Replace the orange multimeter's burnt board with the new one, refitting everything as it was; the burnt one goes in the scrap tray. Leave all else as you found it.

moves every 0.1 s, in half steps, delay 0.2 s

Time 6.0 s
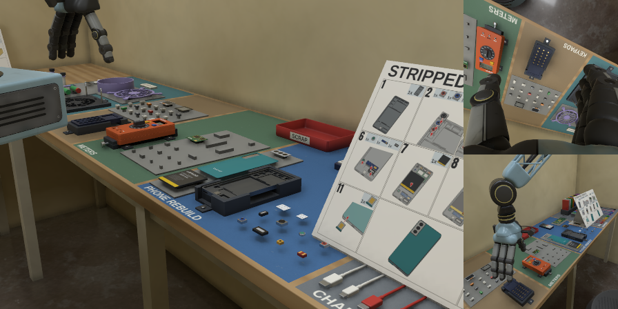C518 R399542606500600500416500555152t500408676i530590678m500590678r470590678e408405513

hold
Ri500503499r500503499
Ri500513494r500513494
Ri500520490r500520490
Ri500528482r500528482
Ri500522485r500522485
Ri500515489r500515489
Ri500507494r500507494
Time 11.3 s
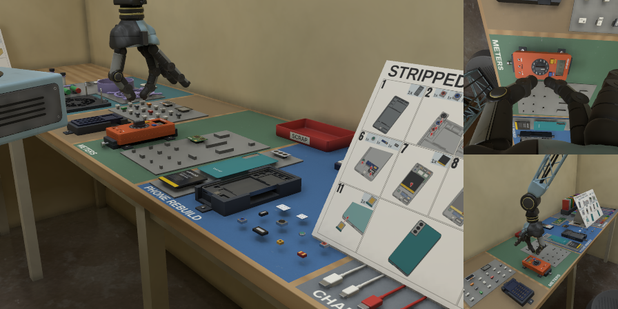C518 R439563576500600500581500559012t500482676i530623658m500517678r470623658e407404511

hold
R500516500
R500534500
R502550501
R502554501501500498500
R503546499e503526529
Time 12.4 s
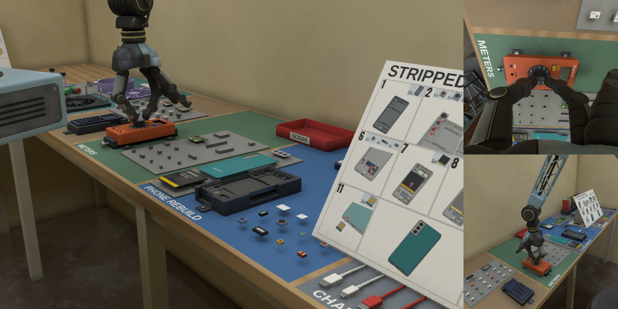C518 R440576576500600500581500559012t500482676i530623659m500517678r470623659e409411520

hold
hold
Rt500498501
hold
hold
R500508500
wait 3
Rt500497502
hold
hold
Rt500501501i500502498m500496500r500502498
R500510500t500504501m500495500
Rt500504500m500495500
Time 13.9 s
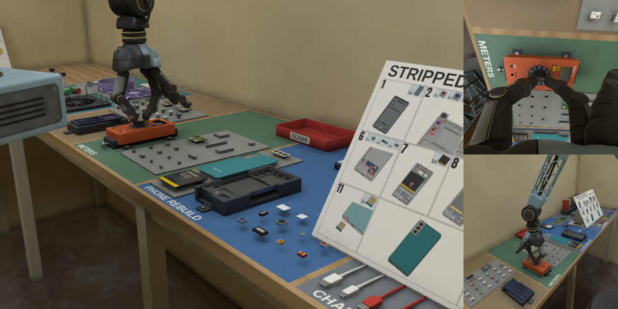C518 R440577576500600500581500559012t500482675i530623659m500517678r470623659e409411520

Rt500504500m500494499
Rt500505500m500493499
hold
Rt500506500m500492499
Rt500506500
Rt500507499
Rt500508497i500502498m500486494r500502498
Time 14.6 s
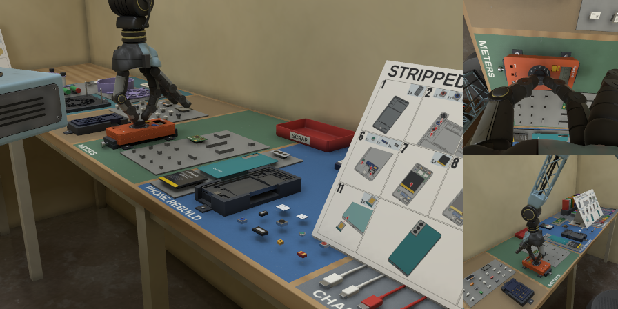C518 R440576576500600500581500559006t500484677i530622659m500514680r470622659e409411520

Rt500522488i500499501m500465480r500499501
Rt500535479i500495504m500449463r500495504
R500508500t500539475i500492506m500445457r500492506
R500502500i500491507r500491507
R500496500i500492506r500492506
R500490500i500492505r500492505
R500482500
R500474500i500495503r500495503
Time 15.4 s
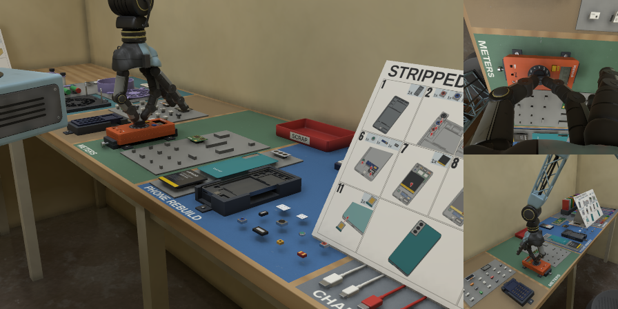C518 R440576576500600500581500559004t500485677i530612667m500512679r470612667e409411519

R501480498i500493504r500493504
R500494500
hold
Ri500497501r500497501
R501500498
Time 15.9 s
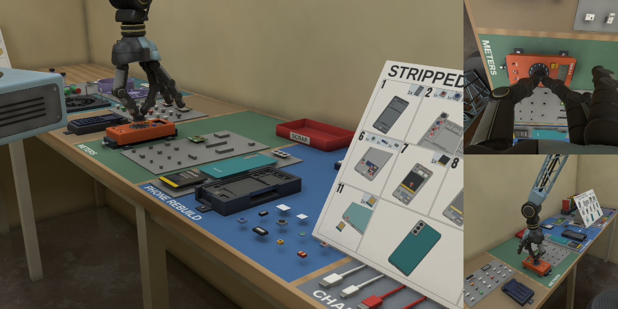C518 R440572576500600500581500559004t500485677i530602673m500512679r470602673e408409517

Ri500497501r500497501
Ri500496502r500496502
hold
hold
R513498506500496500500
R528496512500490500500
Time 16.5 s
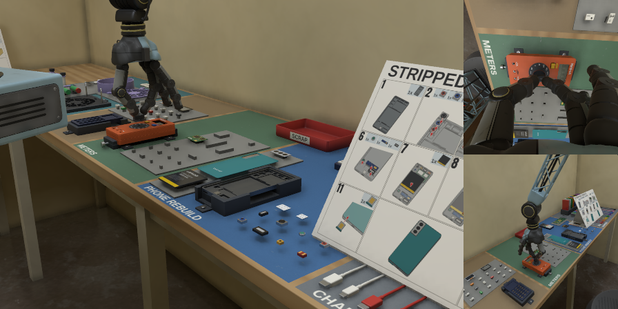C518 R440572576500600500581500559004t500485677i530596676m500512679r470596676e408409517

R550498521500472500500
R563500530500452500500
R576500535500436500500
R580498537500428500500
R578500536500432500500
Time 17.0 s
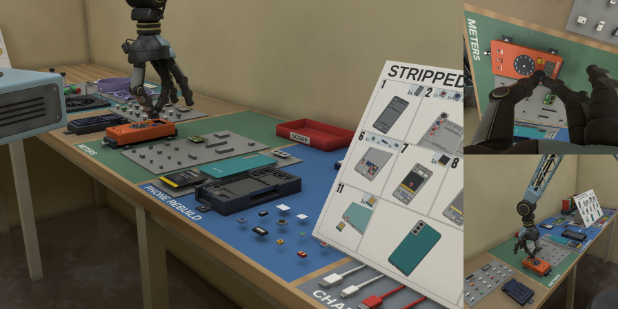C518 R451572581500600500563500578004t500485677i530595676m500512679r470595677e415411518

R571502533500442500500
R554514526500460500500
R538526519503478499500
R519546511
R507558505
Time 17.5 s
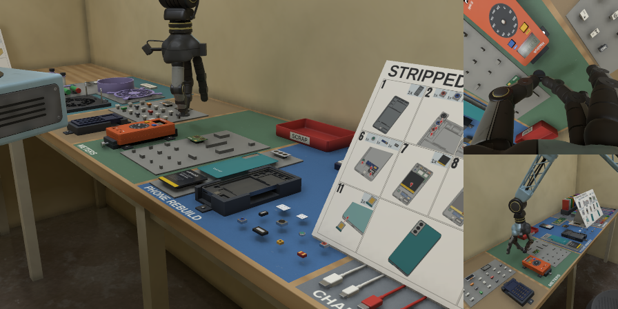C518 R468574589500600500518500598004t500485677i530595676m500512679r470595676e433418520

R500554500500500500500
R500538500
R501522498
R501514498
R500508500
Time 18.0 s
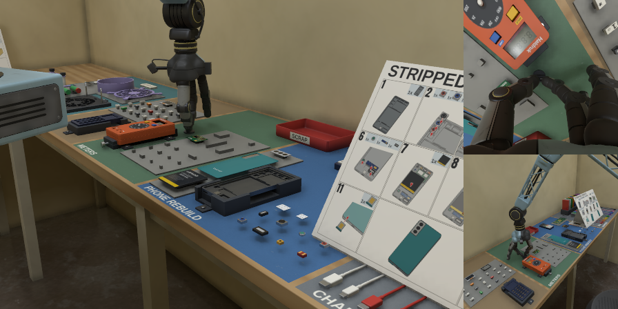C518 R470585590500600500516500599004t500485677i530595676m500512679r470595676e437426525

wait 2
R500504500t500535479i500502498m500449463r500502498
R500502500t500521489i500514492m500468481r500514492
Rt500503497i500517491m500494495r500517491
R501500498t500496499i500523486m500505499r500523486
R501494498i500518487m500506499r500518487
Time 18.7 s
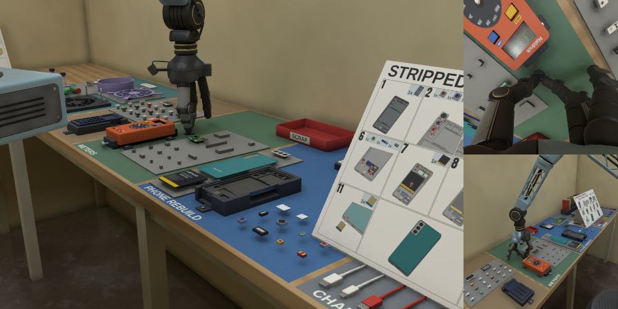C518 R470586590500600500516500599004t500485677i530598674m500512679r470598674e438426526

R500486500t500496500m500506500
R500484500t500498500i500506495m500503500r500506495
R500486500i500505496r500505496
Rm500499500
R500496500i500501499r500501499
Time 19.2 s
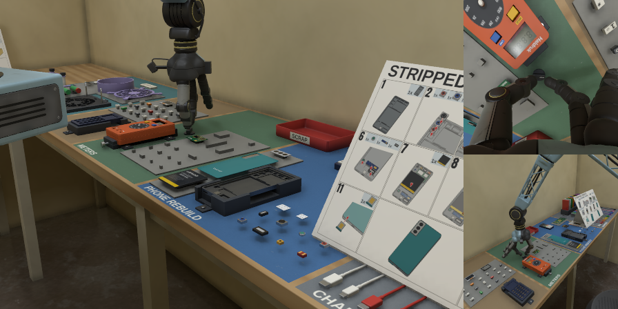C518 R470584590500600500516499599014t500481676i530621660m500518678r470621660e437425525

Ri500501499r500501499
hold
R500496500t500497500i500502498m500503500r500502498
R500486500t500494500m500507500
R496470498500498500500t500491500m500510500
R477456488500484500500t500489500m500511500
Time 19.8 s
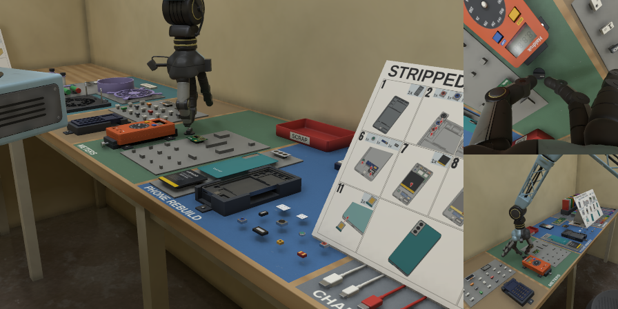C518 R470583590500600500516500599013t500480676i530623659m500517678r470623659e437424524

R452450479500466500500t500488500i500503497m500511500r500503497
R428464469500446500500t500487500m500512500
R414484463498428499500t500488500m500511500
R412498462498424499500
R419502465497430501500
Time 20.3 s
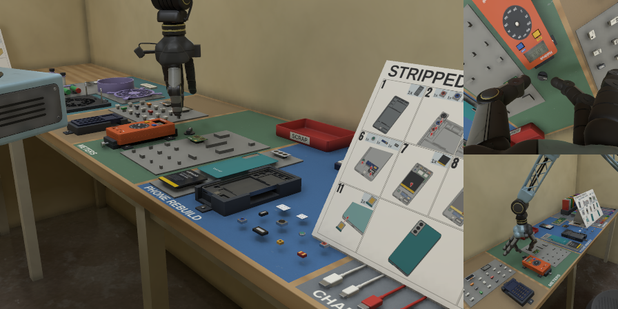C518 R461573586500600501494499600043t500466676i530623659m500532678r470623659e433415517

R432506471497448501500
R447512477499466502500
R465514485499482502500
R482514492
R494510498
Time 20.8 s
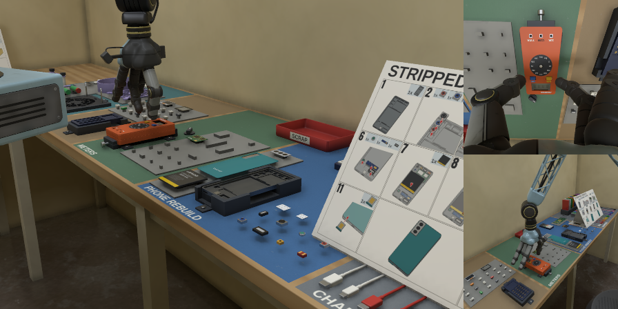C518 R442574578501600500443500582058t500458676i530622659m500540678r470622659e430410513

R498504499500500500500
hold
hold
hold
hold
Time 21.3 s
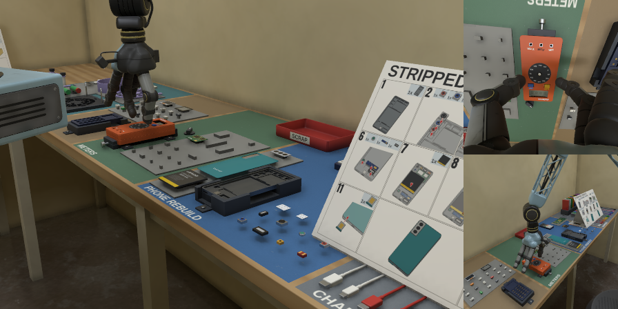C518 R439576577500600500440500580058t500458676i530622659m500540678r470622659e430411514

hold
hold
R499500502
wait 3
R500506500
R500514500
R500516500
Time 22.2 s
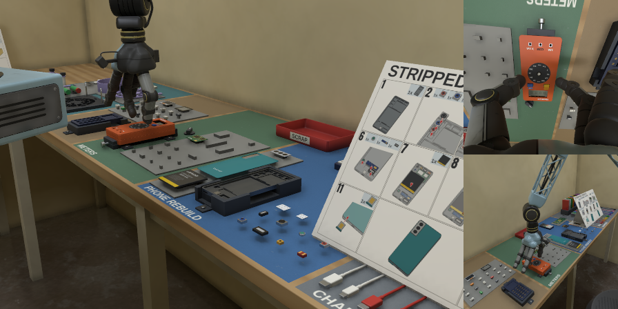C518 R439576577500600500440500580058t500458676i530622659m500540678r470622659e429411514

R500512500
R500510500
R500508500
R500506500
R500504500
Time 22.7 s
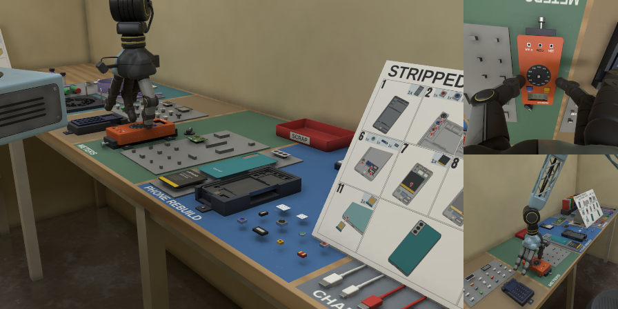C518 R439580577500600500441500580058t500458676i530622659m500540678r470622659e430413516

hold
hold
Rm500501501
hold
Rt500500501
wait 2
Rt500503500i500502498r500502498
Rt500505500
hold
Rt500505500
Rt500506500
hold
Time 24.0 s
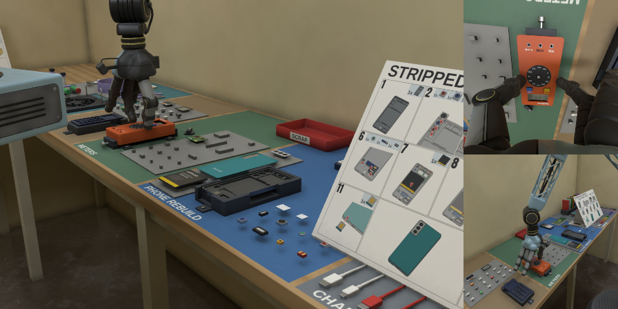C518 R439580577501600500440501580058t500460676i530621660m500541679r470621660e430413516

Rt500506500
Rt500506498m500491498
R499500502t500507498i500501499m500490498r500501499
R499496502i500500499m500489498
R500490500t500509498i500499500m500490498r500499500
R500486500m500490498
R499482502t500510498i500502498m500489498r500500499
R500482500t500510498i500503497m500490498
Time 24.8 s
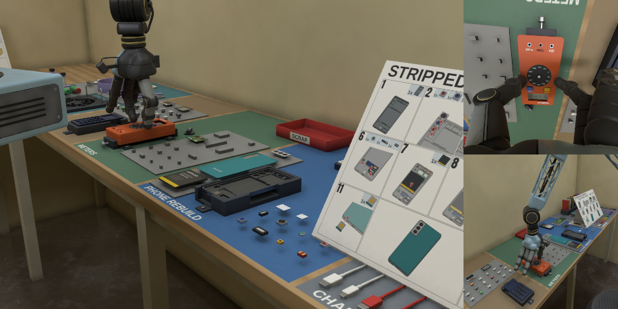C518 R439579577500600500441500580049t500463676i530617664m500535677r470618663e430413516

R500482500t500509499i500504497m500491499r500504497
R499484497t500498502i500510491m500503503r500510491
Rt500499502i500510491m500503503
R500498500t500501502m500500503
Rm500496501
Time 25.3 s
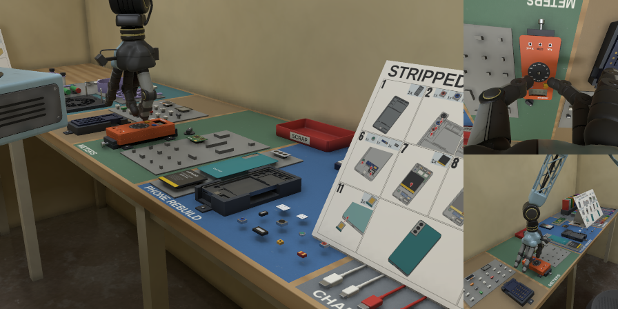C518 R439575577500600500440500580029t500473675i530618663m500525677r470618663e429410513

Rt500504500m500495500
Rt500505500m500494500
Rt500505500m500494500
Rt500505500m500494500
Rt500505500m500494500
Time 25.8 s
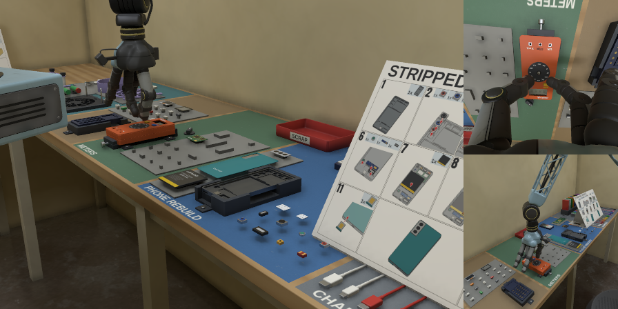C518 R439575577500600500440500580021t500476676i530619662m500520678r470619662e429410513

Rt500505500m500494500
Rt500505500m500494500
Rt500505500m500494499
Rt500505500m500494499
Rt500499500m500504500
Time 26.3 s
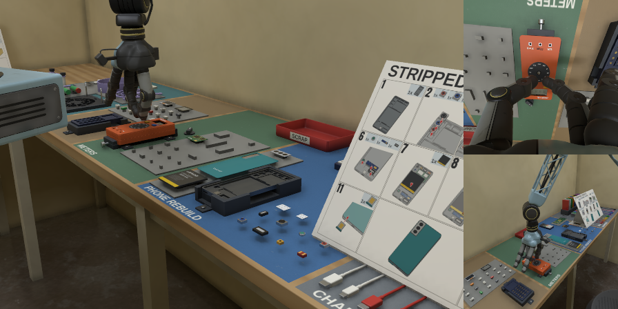C518 R439575577500600500440500580005t500483676i530619662m500512679r470619662e429410513

Rt500494500m500509500
Rt500490500m500513500
Rt500489500m500513500
Rt500488500m500512500
Rt500488500m500512500
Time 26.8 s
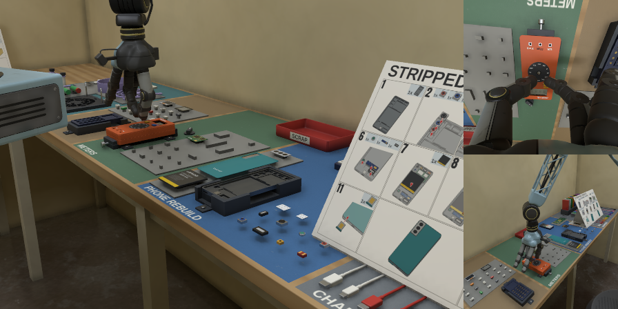C518 R439575577500600500440500580016t500479676i530619662m500518678r470619662e429410513

Rt500487500m500512500
Rt500487500m500512500
Rt500487500m500512500
Rt500488500m500512500
Rt500488500m500512500
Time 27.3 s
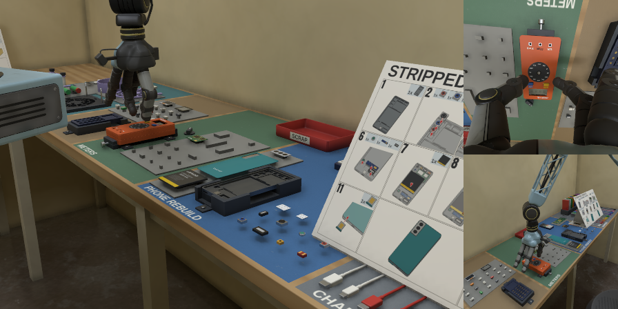C518 R439575577500600500440500580051t500462676i530619662m500536678r470619662e429410513

Rt500487500m500512500
Rt500488500m500510500
Rt500492500m500507500
hold
hold
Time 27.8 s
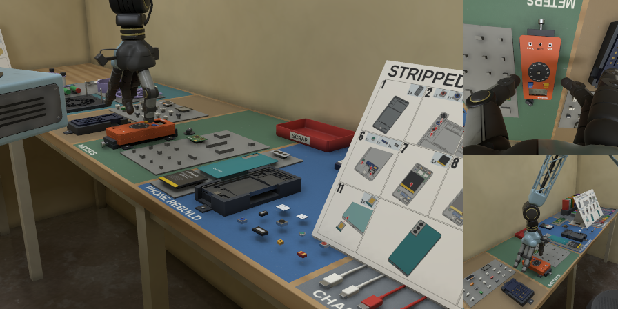C518 R439575577500600500440500580084t500445676i530619662m500553678r470619662e429410513

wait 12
R501502498
R501512498
R502524496
R502534496
R502536496
R501530498
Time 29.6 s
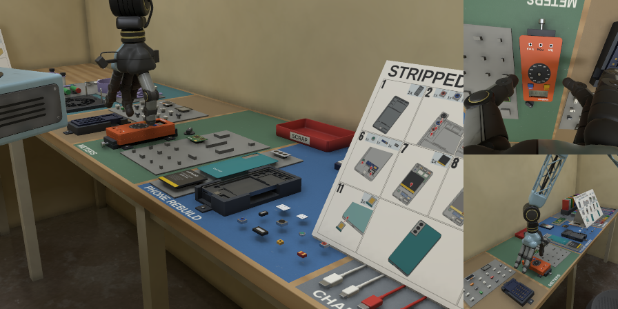C518 R439577577500600500441500580089t500443676i530619662m500555678r470619662e430411514

R501518498
hold
R500502500
hold
hold
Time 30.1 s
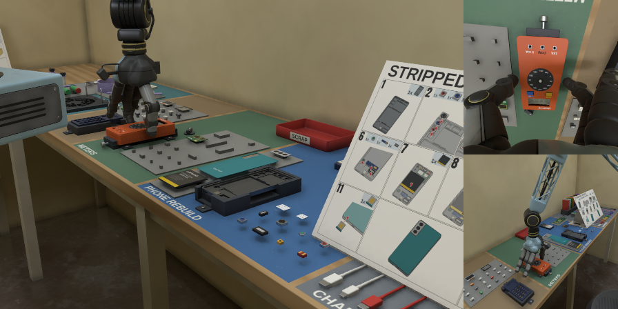C518 R440583576500600500440500580089t500443676i530619662m500555678r470619662e431415518

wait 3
Rt500502500m500498500
Rt500505500m500495500
hold
Rt500504500m500495500
Rt500504500m500495500
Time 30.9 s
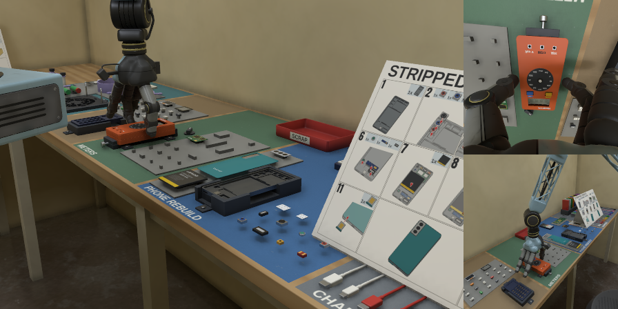C518 R440583576500600500440500580084t500445676i530619662m500553678r470619662e431415518

Rt500499500m500495500
Rt500499500m500495500
Rt500508499i500505496m500487498r500505495
Rt500525496i500502498m500464491r500502498
Rt500540490i500498502m500445479r500498501
Rt500542489i500493505m500441476r500495504
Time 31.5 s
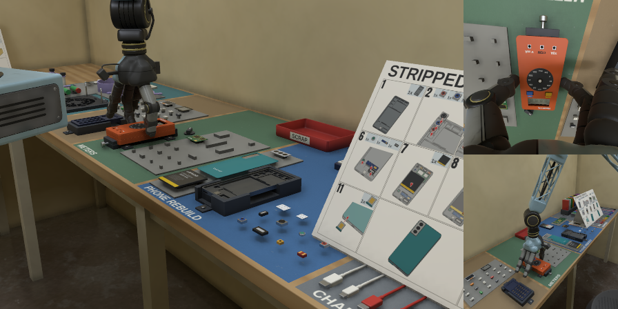C518 R440583576500600500440500580077t500447676i530619662m500547678r470619662e431415518

Rt500544488i500493505m500440475r500495504
Rt500543488i500493505r500497502
R500492500i500492505r500497502
R500488500i500492505
R500484500i500493504m500439474r500497502
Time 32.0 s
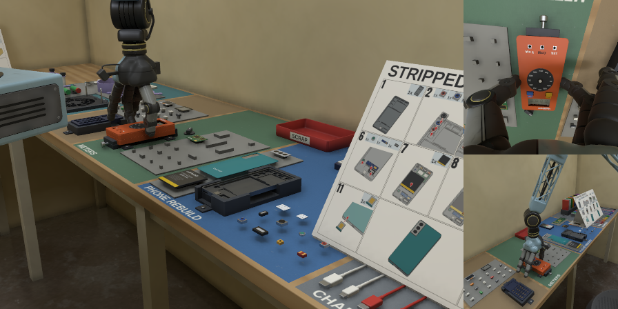C518 R440584576500600500441500580072t500450676i530612667m500546677r470611668e431415518

R500478500i500493504
R501480498
R500482500499500502500i500495502
R500478500
R500478500i500497501
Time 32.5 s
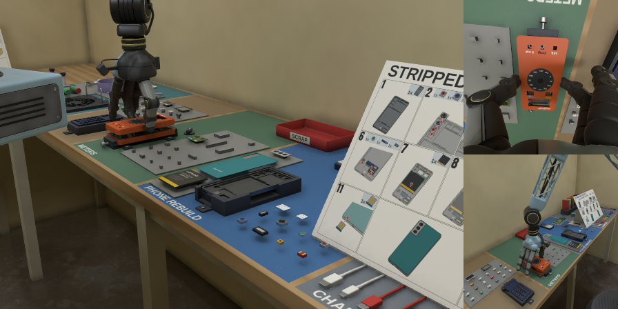C518 R440580576500600500441500580072t500450675i530601674m500546677r470607671e430413516

Ri500496502
hold
hold
hold
R510488507
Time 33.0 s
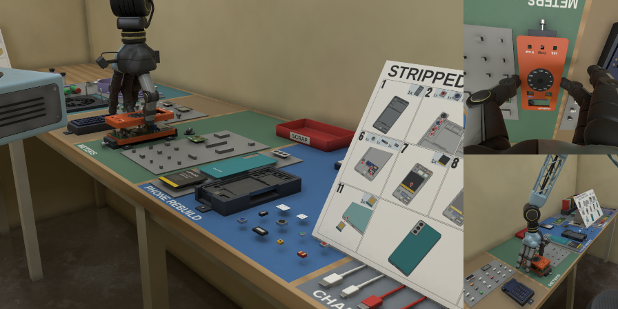C518 R440577576500600500440500580072t500450675i530595676m500546677r470607671e431411513

R525478517500494500500
R553478538500480500500
R578486556500462500500
R599496573500442500500
R607500579500426500500
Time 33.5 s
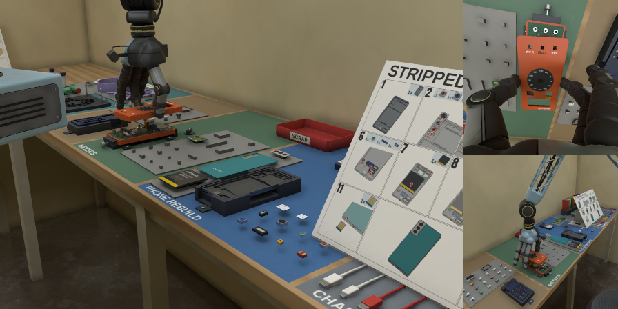C518 R447573582500600500433500574072t500450675i530594677m500546677r470607671e434411512

R609502580500420500500
R609502580500420500500
R606500578502422501500
R604500578502424501500
R600502571503430499500
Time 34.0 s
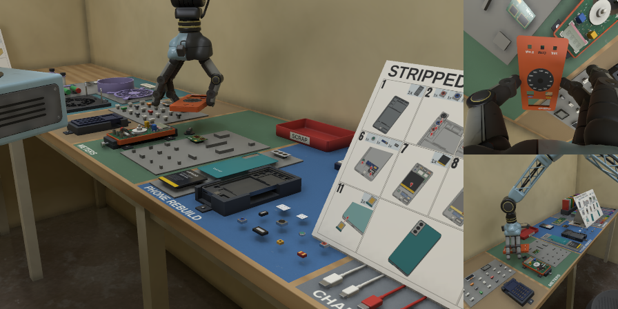C518 R474573602499600499401500516072t500450675i530594677m500546677r470607671e457427516

R592504568503440499500
R577512559503458499500
R559524545501478498500
R533546525501492498500
R510562511
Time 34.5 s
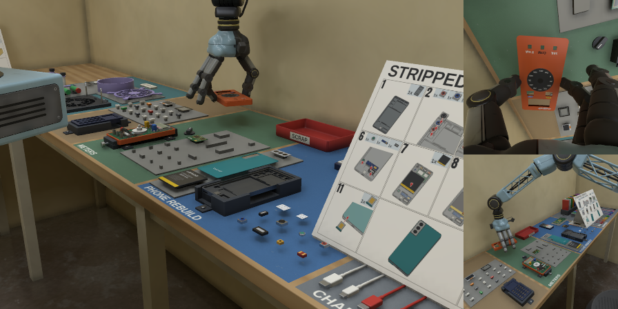C518 R498574620499600499406499465072t500450675i530594677m500546677r470607671e472450520

R499560502
R497546501
R498530499
R498520499
hold
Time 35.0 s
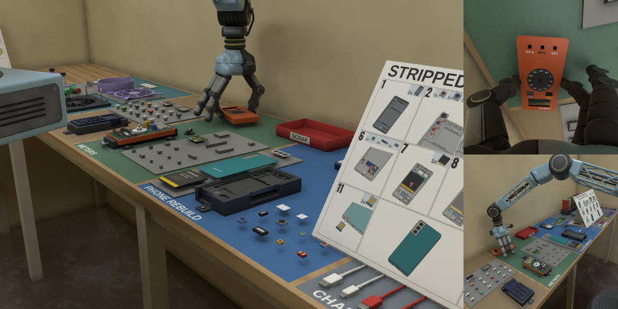C518 R501588622499600499407499464072t500450675i530594677m500546677r470607671e474461525

hold
R500502500
hold
hold
R500504500
hold
R500504500501500498500
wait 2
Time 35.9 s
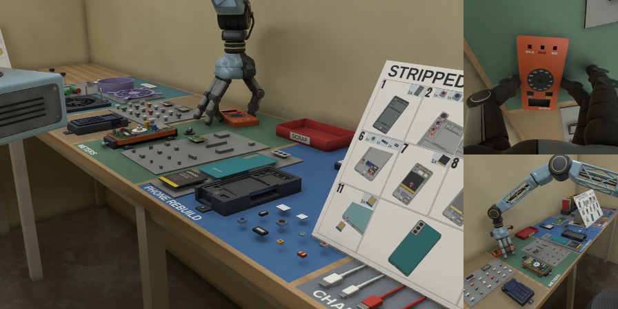C518 R501589622499600499407499464072t500450675i530594677m500546677r470607671e475463525

R500502500t500533493m500452485
Rt500511499m500482498
R500500500t500499500m500500501
hold
R498494499m500501500
R498488499t500501500
R500484500t500498500m500502499
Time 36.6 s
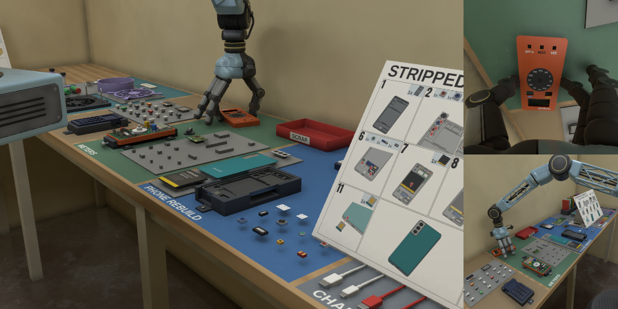C518 R501589622500600500407500464077t500447676i530594677m500547678r470607671e475462525

R500484500t500494500i500510495m500507499r500506496
Rt500493500i500517491m500508500r500510493
Rt500496500i500523486m500505500r500513490
Rt500499500i500519487r500510492
R500500500r500508493
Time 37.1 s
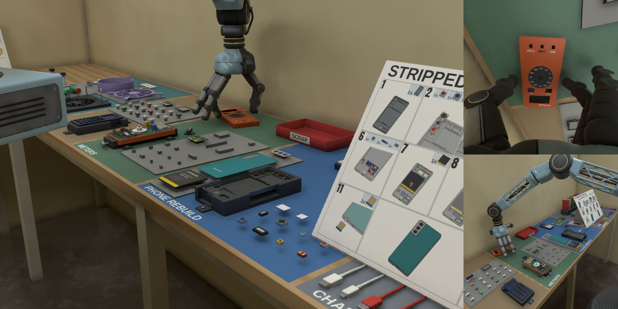C518 R501586622500600500407500464089t500443676i530606671m500555678r470614666e474460525

R500496500t500502500i500508493m500498500r500507494
R500486500t500505500m500495500
R500472500t500509500m500491500
R502452496t500511500m500489500r500502498
R506438487t500512500m500488500
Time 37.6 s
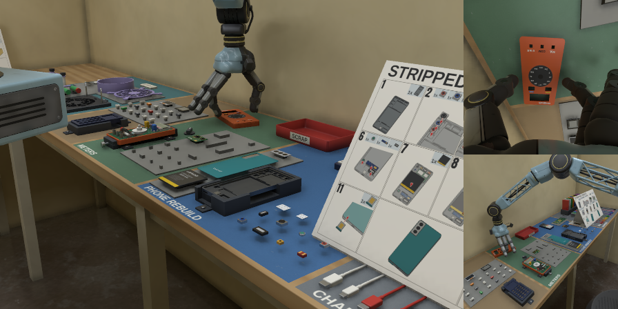C518 R501584622500600500407500464085t500444676i530623658m500553678r470623658e474460524

R524446454500504500500t500512500m500488500
R544468419500508500500t500512500m500488500
R559488393499516502500t500512500m500488500
R562496387499524502500t500512500m500488500
R563500385499532502500t500512500m500488500
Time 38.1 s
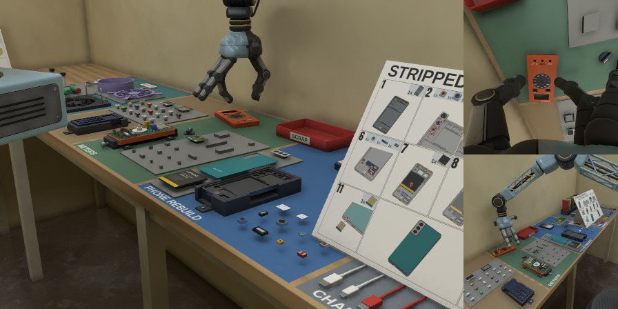C518 R507573610501600500406501467052t500461676i530624657m500535678r470622660e476448516

R561500385500536500500t500512500m500489500
R561500385500538500500t500510500m500495500
R560498386499538502500t500505500m500496500
R563500385497540501500t500501500m500499500
R563500385497540501500t500507498i500497503m500487496r500501499
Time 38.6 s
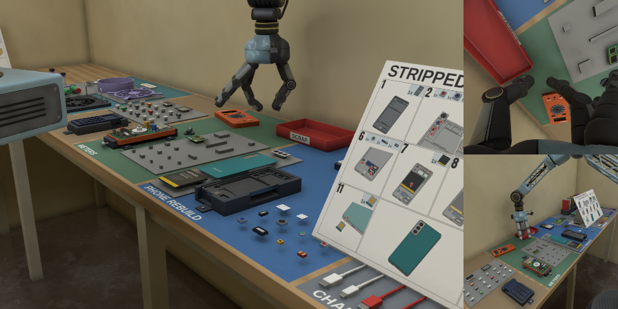C518 R523573581500600501400500497021t500476676i530624657m500521678r470622660e482435499

R560500386497538501500t500501500i500501500m500499500r500503497
R560498386500538500500t500505499i500499501m500493498r500502498
R561500385500540500500t500499501i500501499m500505502r500505496
R559500384500538500500
R562500387500538500500i500502498r500503497
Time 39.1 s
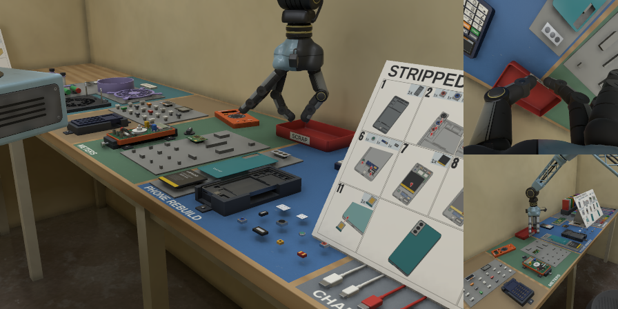C518 R539573551500600500405500532011t500480675i530623658m500515676r470621660e486428483

R560500386498538499500
R561500385497540501500
R560500386500538500500i500503497
R563500385500536500500
R560500386500532500500
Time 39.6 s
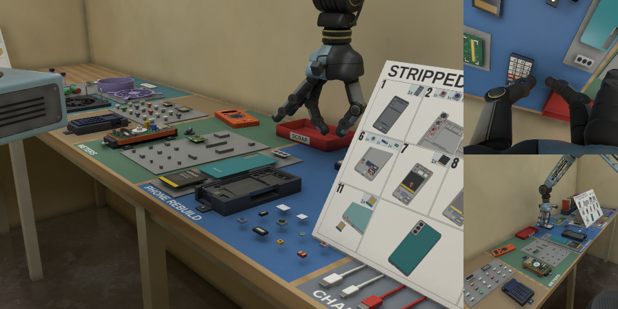C518 R555573522499600500423500563016t500479676i530622659m500519678r470624657e490425469

R558500390498526499500
R553504399498518499500
R543514421500510500500
R529526443
R515530470
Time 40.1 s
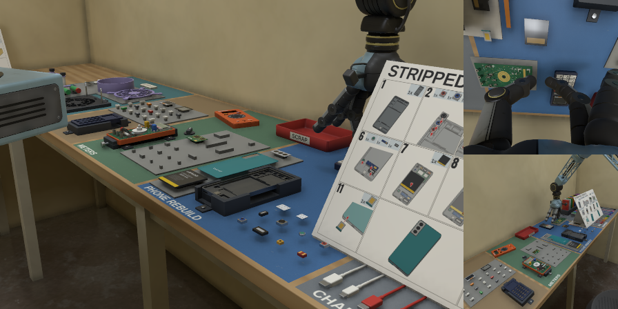C518 R570574494500600500439500579016t500479676i530622659m500519678r470624657e494426456

R506522492498500499500
R500512500
hold
hold
hold
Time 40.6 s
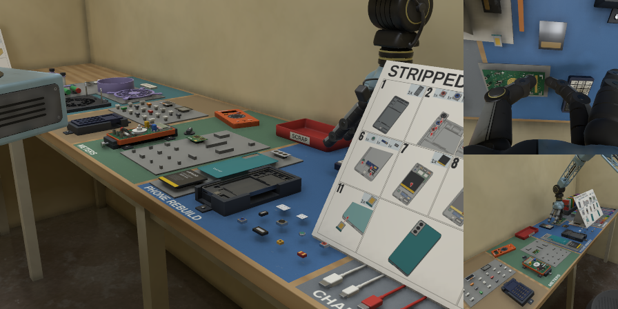C518 R573579488499600500440500580016t500479676i530622659m500519678r470624657e498430452

hold
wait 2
R512508503
R520518504
R516524503
R506522501501500498500
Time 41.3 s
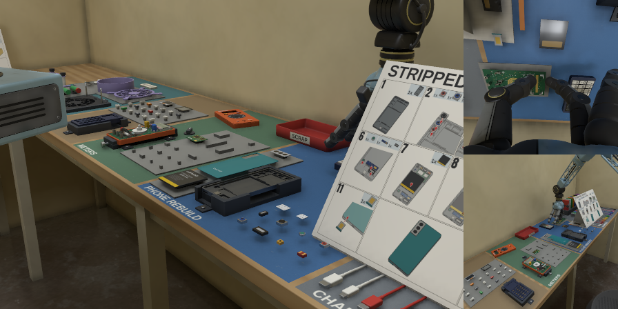C518 R574580488500600500440500580016t500479676i530622659m500519678r470624657e499430452

R500516500
R500510500
R500506500
R500504500
hold
